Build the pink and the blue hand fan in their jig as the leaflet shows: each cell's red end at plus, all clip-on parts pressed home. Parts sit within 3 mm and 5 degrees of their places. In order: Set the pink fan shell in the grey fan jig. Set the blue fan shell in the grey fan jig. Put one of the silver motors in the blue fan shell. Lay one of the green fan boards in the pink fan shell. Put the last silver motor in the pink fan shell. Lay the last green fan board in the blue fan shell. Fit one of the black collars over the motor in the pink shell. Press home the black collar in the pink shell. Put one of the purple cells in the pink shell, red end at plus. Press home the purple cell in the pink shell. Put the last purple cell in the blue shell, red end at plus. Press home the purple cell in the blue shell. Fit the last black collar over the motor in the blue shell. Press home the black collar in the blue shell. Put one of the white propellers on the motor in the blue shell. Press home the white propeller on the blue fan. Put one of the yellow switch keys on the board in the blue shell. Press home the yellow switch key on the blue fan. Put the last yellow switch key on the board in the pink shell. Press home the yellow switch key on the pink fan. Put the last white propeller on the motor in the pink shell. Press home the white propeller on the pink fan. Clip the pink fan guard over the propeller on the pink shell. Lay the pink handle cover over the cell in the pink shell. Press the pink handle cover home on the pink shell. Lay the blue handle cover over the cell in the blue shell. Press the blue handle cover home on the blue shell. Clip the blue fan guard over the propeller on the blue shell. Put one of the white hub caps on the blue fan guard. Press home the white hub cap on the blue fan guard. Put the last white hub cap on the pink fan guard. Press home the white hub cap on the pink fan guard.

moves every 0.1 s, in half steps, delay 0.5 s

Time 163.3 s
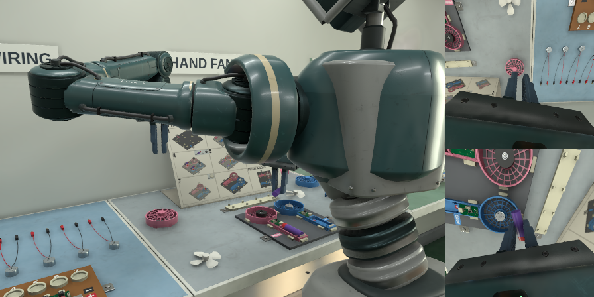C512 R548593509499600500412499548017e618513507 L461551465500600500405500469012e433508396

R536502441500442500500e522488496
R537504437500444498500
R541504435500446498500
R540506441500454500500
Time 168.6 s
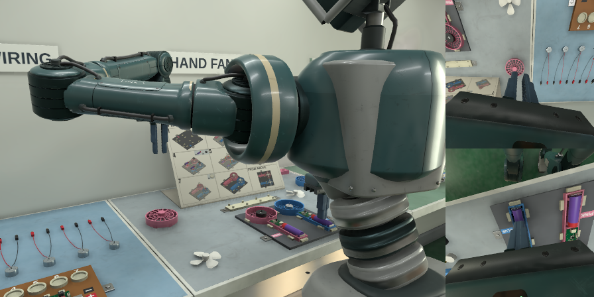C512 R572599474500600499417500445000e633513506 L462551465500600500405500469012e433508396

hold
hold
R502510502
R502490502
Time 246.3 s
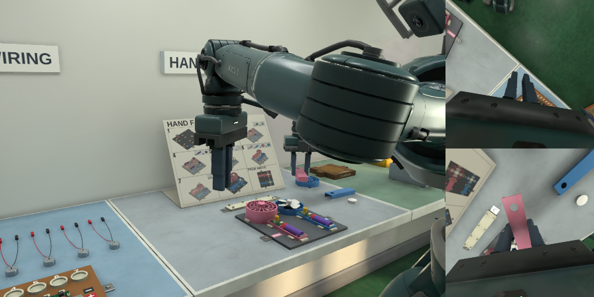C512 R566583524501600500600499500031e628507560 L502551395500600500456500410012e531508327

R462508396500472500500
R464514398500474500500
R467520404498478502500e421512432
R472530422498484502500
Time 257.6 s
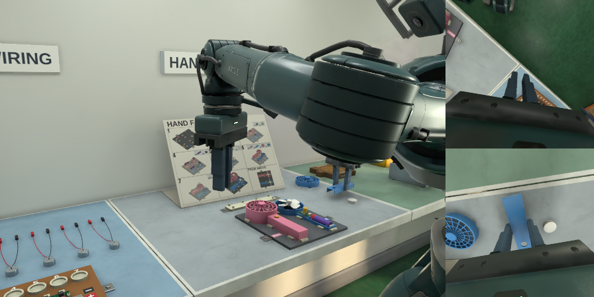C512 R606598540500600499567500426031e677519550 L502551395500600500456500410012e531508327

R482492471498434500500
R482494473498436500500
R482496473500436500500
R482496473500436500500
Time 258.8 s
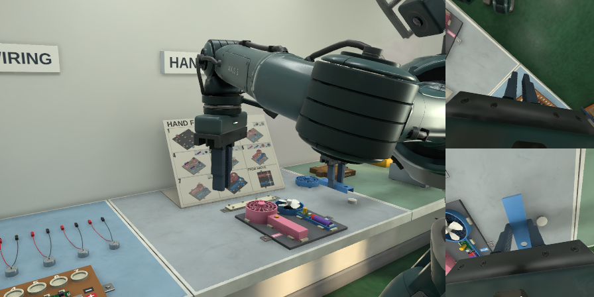C512 R595591521501600499582499558031e657516559 L502551395500600500456500410012e531508327

R484500475500434500500
R484500475500436500500
R484500475500436500500
R484500477500436500500
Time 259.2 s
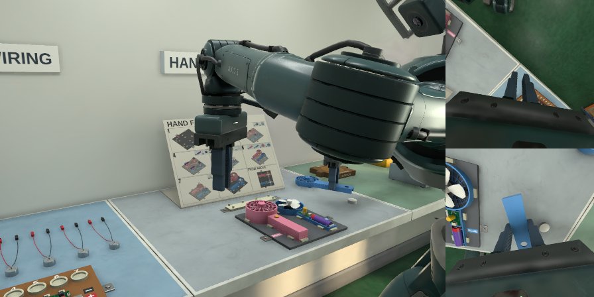C512 R592591516501600500546500589031e649515560 L502551395500600500456500410012e531508327

R484500475500436500500e456488499
R484500475500436500500
R484498475500436500500
R484500475500436500500
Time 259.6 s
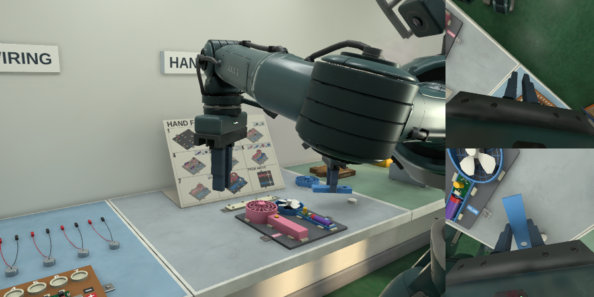C512 R589591511501600500498500600031e640514561 L502551395500600500456500410012e531508327

R482500473500434500500
R482500473500436500500
R482500471500436500500e451488490
R482502471500436500500
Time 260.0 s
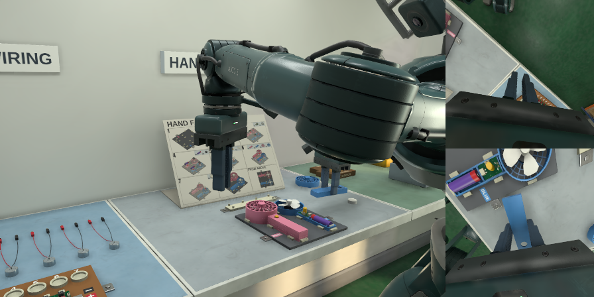C512 R585591505500600500452500588031e630512561 L502551395500600500456500410012e531508327

R482502471500436500500
R482502469500436500500
R480500467500436500500
R477502466500434500500
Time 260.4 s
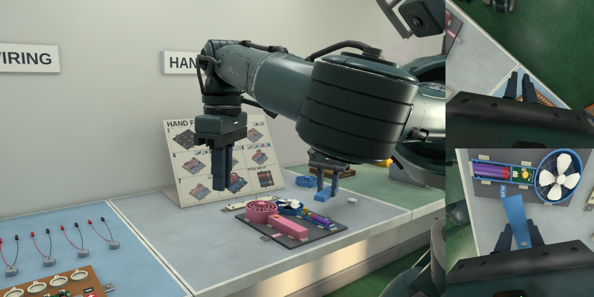C512 R582591500500600500417500555031e621512559 L502551395500600500456500410012e531508327

R477504464500436500500e446492474
R477504462500440500500e446490472
R477504464500448500500
R480506467498458500500
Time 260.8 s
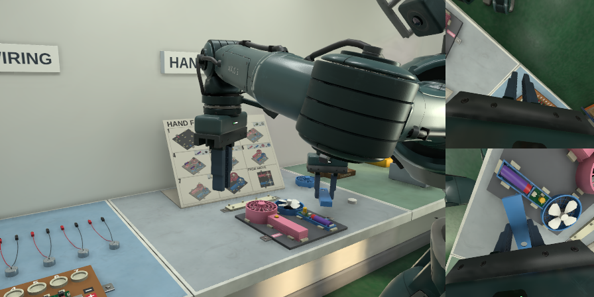C512 R579591494500600500401500516031e610510556 L502551395500600500456500410012e531508327

R484508475498472500500
R489510483
R493508490
R498504496
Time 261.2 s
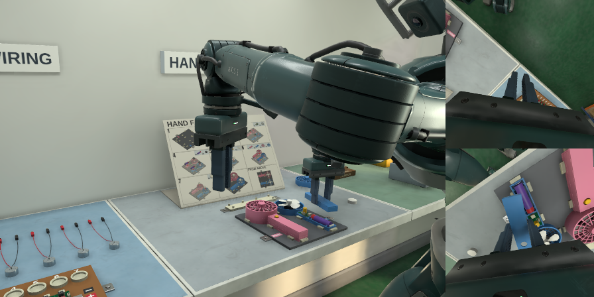C512 R574592486500600500405500468031e599509550 L502551395500600500456500410012e531508327

hold
hold
R500500500502500500500
hold
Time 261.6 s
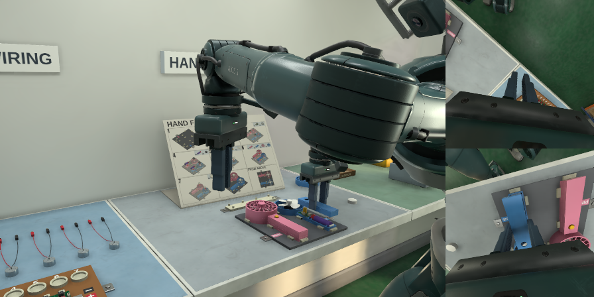C512 R570594480500600500417500444031e592510546 L502551395500600500456500410012e531508327

hold
hold
R500508502
R498514502
R498520502502500498500
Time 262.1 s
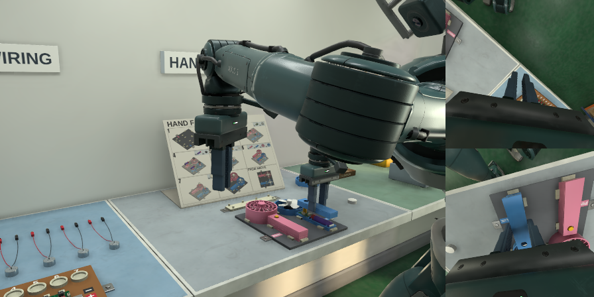C512 R570594479500600500417500444031e591510546 L502551395500600500456500410012e531508327

R500522500
R500520500
R500514500
R500508500
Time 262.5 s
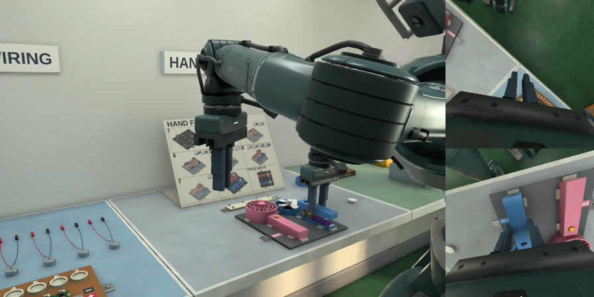C512 R570595479500600500417500444031e591510545 L502551395500600500456500410012e531508327

R500506500
hold
hold
R500502500500500500510
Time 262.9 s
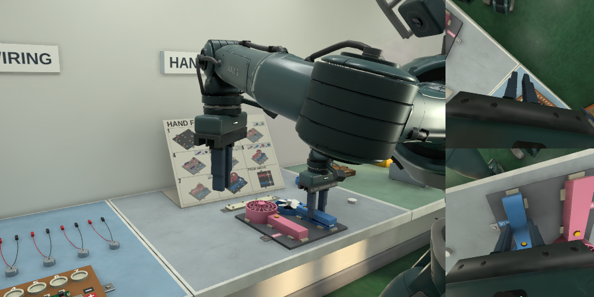C512 R570599480501600501417501444031e590513545 L502551395500600500456500410012e531508327

R500502500500500500509
hold
hold
R500494500
R500486500
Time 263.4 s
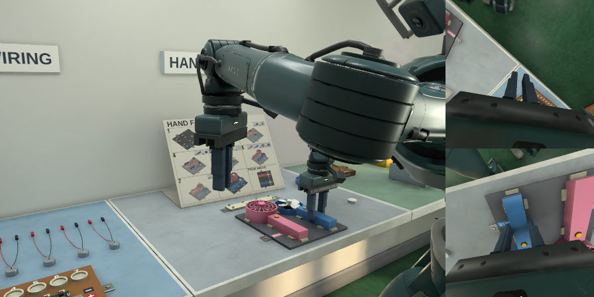C512 R570600480501600501417501444031e589514545 L502551395500600500456500410012e531508327

R502480500
R504480502
R504484502
hold
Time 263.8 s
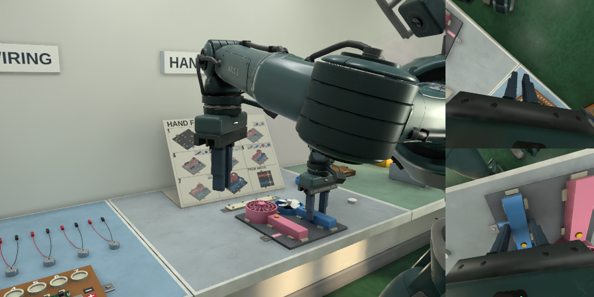C512 R570600480501600501417501444040e589514544 L502551395500600500456500410012e531508327

R500498500
hold
hold
R500500500498500500472
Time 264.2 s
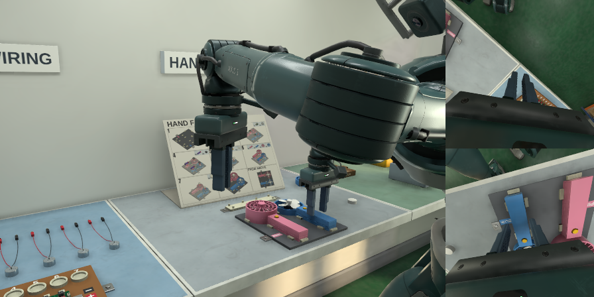C512 R570596480501600501417501444040e590512545 L502551395500600500456500410012e531508327

hold
R500500500
hold
hold
hold
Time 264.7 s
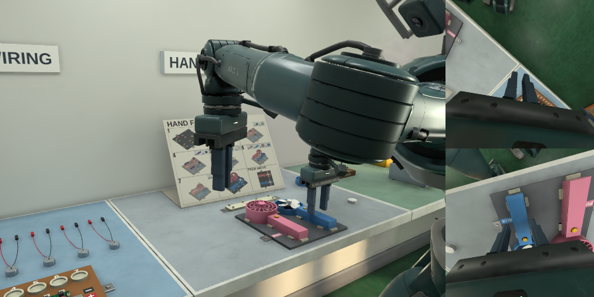C512 R570596480501600501417501444040e591511545 L502551395500600500456500410012e531508327

R500504500
R500510500
R500518500
R500522500
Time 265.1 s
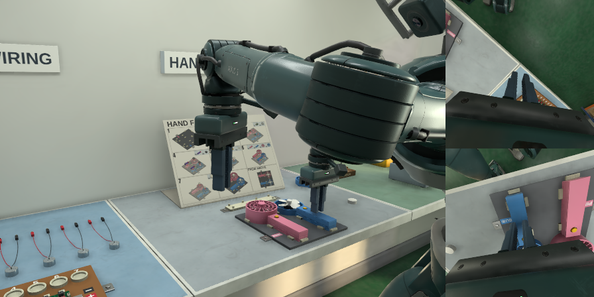C512 R570596480501600500417501444012e591511546 L502551395500600500456500410012e531508327

R500526500
R500532502
R500534500e489514491
Re489514491
R500534500500500498500
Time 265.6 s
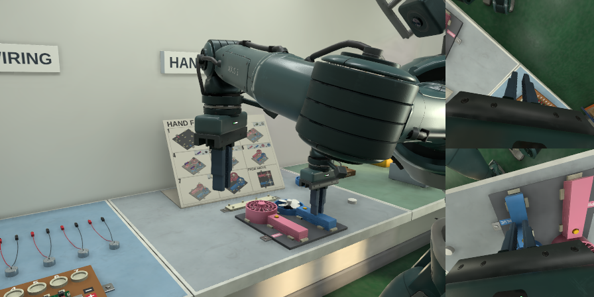C512 R570597480501600500417501444012e591512546 L502551395500600500456500410012e531508327

hold
hold
R500508500
R500488500
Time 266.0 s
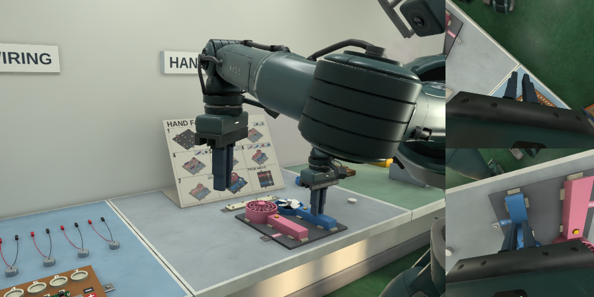C512 R570598480500600501417500444012e591512545 L502551395500600500456500410012e531508327

R500484500
hold
hold
hold
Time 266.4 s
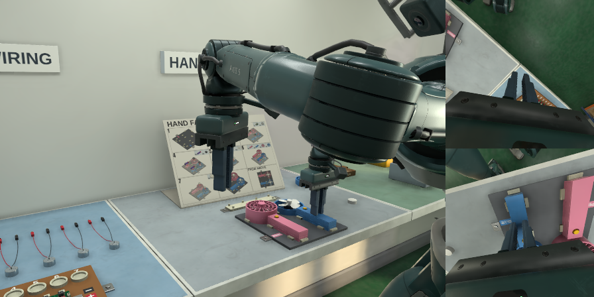C512 R570598480500600501417501444012e590512545 L502551395500600500456500410012e531508327

R501482508500504500524
R503466520500510500500
R510462547500522500500
R515468573500532500500
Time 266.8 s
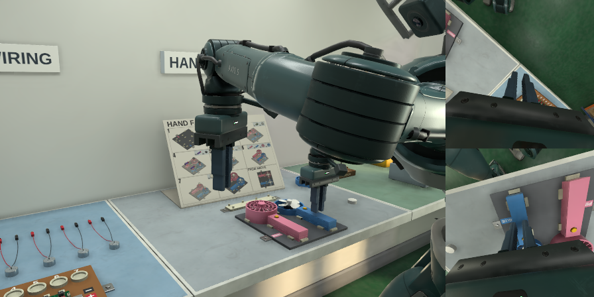C512 R570596480501600501417501444012e591510545 L502551395500600500456500410012e531508327

R517478591500542500500
R519486599500548500500e611494540
R519494601500554500500e609498530
R519496601500558500500
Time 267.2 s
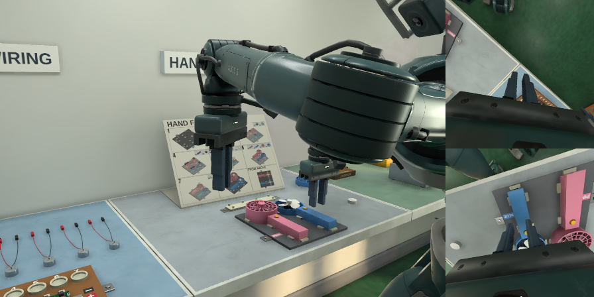C512 R571591483501600501414501449029e594508547 L502551395500600500456500410012e531508327

R519500599502558500500
R519502597502560500500
R517500595502560500500
R517500595500560500500
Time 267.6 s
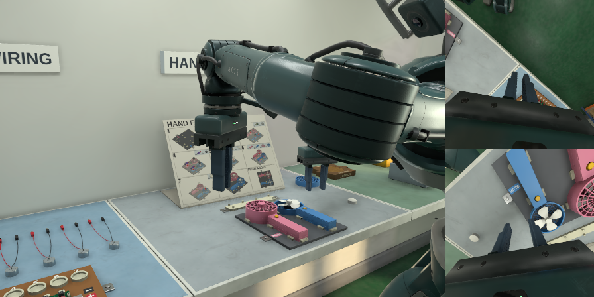C512 R574586503501600500402501479036e615505557 L502551395500600500456500410012e531508327

R519500597500558500500
R519502597500558500500
R519502599502556500500
R519502599502552500500
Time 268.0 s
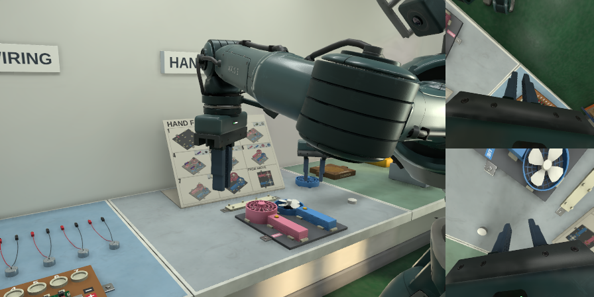C512 R577586524501600500403501524036e636508561 L502551395500600500456500410012e531508327

R519504597500546500500
R517508589500536500500
R514510575502526500500
R510510555502516500500
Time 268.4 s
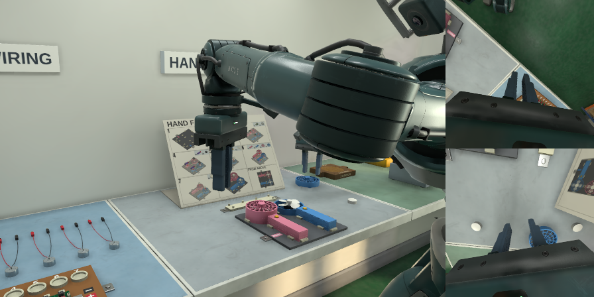C512 R581586545501600499422501563036e651511560 L502551395500600500456500410012e531508327

R506510534
R503510518
R501508508500500500500
hold
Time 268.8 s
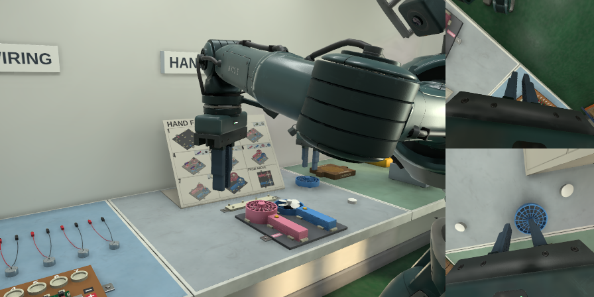C512 R584588565501600500446501584036e656513559 L502551395500600500456500410012e531508327

hold
hold
hold
R498512498
